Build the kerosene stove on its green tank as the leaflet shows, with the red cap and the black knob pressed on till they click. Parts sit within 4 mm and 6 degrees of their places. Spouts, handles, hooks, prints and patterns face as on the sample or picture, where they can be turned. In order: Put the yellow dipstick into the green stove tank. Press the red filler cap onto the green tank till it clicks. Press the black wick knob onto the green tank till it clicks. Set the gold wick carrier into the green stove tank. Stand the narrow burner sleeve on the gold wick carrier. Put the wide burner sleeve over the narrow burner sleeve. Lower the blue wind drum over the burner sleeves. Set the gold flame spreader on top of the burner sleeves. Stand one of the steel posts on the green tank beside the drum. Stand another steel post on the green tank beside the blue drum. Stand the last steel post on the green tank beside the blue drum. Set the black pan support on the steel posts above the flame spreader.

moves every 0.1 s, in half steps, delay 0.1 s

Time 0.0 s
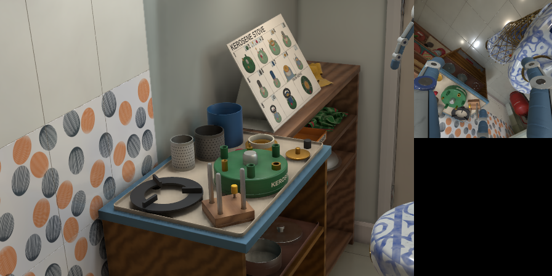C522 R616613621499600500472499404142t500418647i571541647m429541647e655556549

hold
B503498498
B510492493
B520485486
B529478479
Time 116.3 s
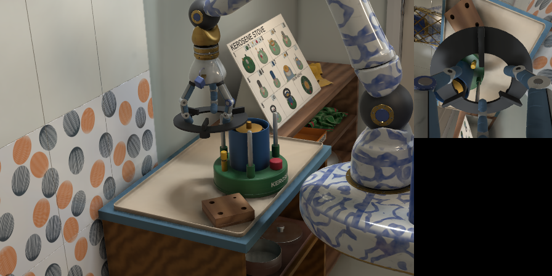C522 R496649647499600500424499566084t500450647i544524647m457524647e559552609

R591478530501484498500
R584486527501486498500i541531485
R562498523501490498500
R537512515t500454489m458533485
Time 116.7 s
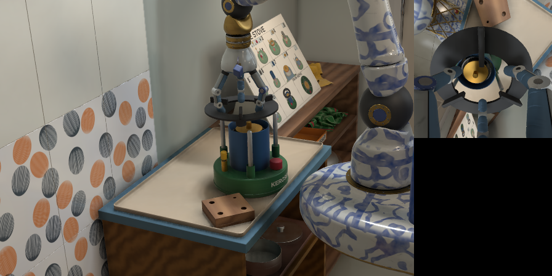C522 R514646653499600500417499556084t500450647i544524647m457524647e572548607

R517516507
hold
R501498498500500500500m458533484
Ri540532484
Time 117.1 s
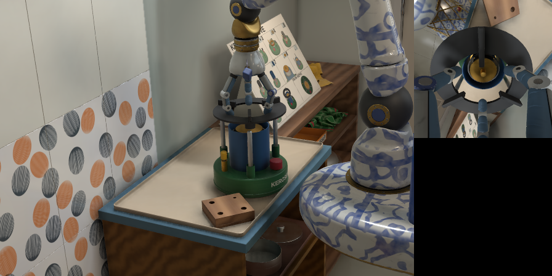C522 R518649655499600500417499555084t500450647i544524647m457524647e573548607

R500498500
Rm459533484
Rt500454489
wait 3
Ri540532485
hold
hold
Ri540533484
Rm459533484
hold
hold
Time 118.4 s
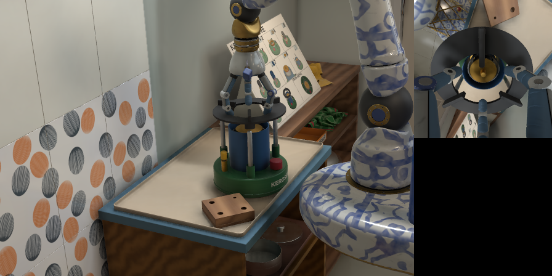C522 R518649655499600500417499555084t500450647i544525647m457524647e573548607

Ri539533484
hold
hold
Rm459534484
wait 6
Ri539533484
hold
hold
hold
Rm460534484
R496500499502500501500i539534484
R497504497504500501500
R499506498504500501500
R500506500
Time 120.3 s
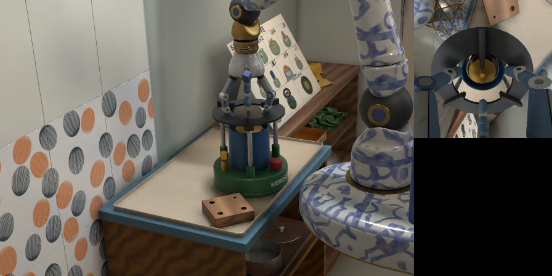C522 R517650654499600502417498555084t500451647i544525647m457525647e573548607

R500506500
R500506500
R500506500
R500508500
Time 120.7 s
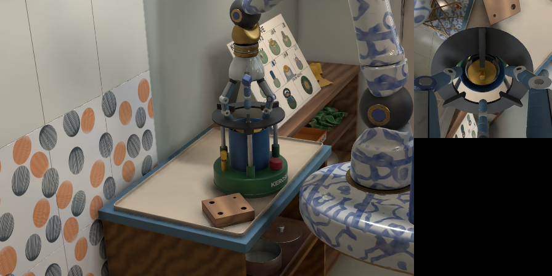C522 R517652655499600502417498555084t500451647i544525647m457525647e573548607

R500506500
R501504498
hold
R500498500
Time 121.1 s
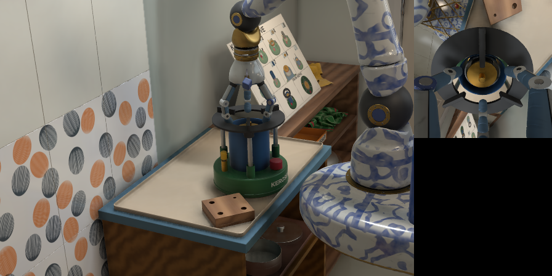C522 R517654654499600502417498555084t500451647i544525647m457525647e572548608

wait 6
Rt500468496i517518497m482517497
Rt500489499i498501500m501501500
Rt500498500i491496500m507497500
Rt500502500i491496500m504499500
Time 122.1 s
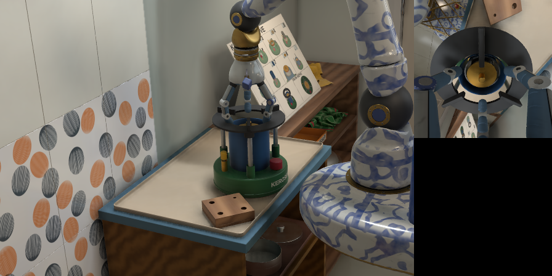C522 R517654654498600502417497555084t500449647i543524647m458524647e571548608

Rt500507500i496498500m504497500
Rt500511500i496497500m504497500
Rt500505500m504497500
Rt500505500
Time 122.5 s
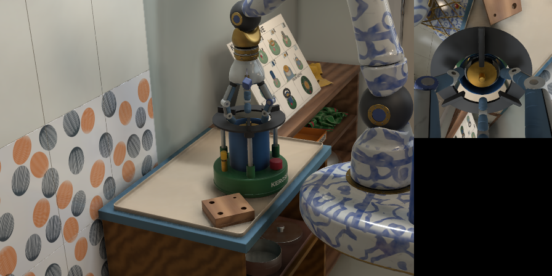C522 R517654654498600502417497555070t500456647i536521647m463521647e572548608

Rt500506499i493496499m507496499
Rt500519495i477487492m523487492
R500498500t500502500i498499500m503498500
R500482500t500496501i507504501m494503501
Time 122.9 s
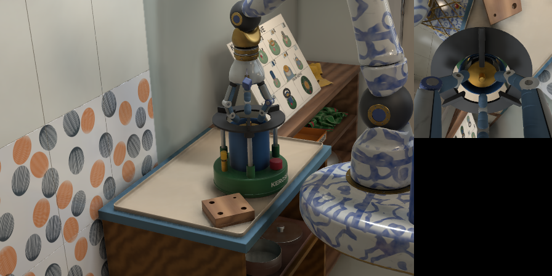C522 R517654654499600502417497555040t500469644i523513643m477513644e572548608

R500460500
R505438497i507504501m493504501
R508424494
R522426484
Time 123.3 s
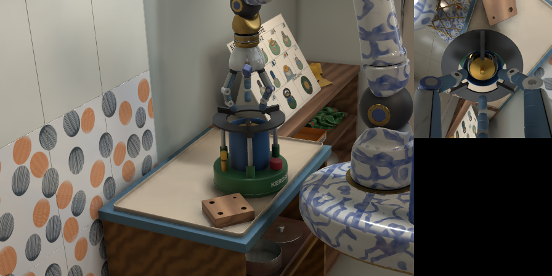C522 R518643654498600502417497555062t500461646i533519646m467519646e575547606

R535436475
R538452472
R533470474
R519486487
